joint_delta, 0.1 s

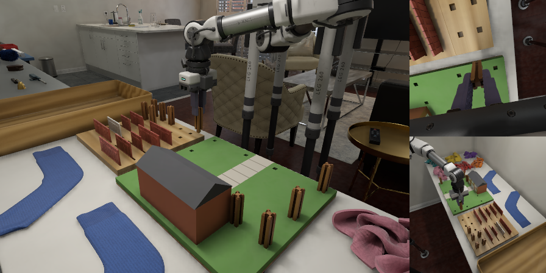R joints -60 108 92 134 79 76 23, 586 -44 127, 0 -1 -100, -100 9 0, 17. Torso joints 601. Base. Camera 1141 483 406, -67 -60 -43, -67 74 0

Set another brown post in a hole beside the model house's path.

R405495497509503506584483
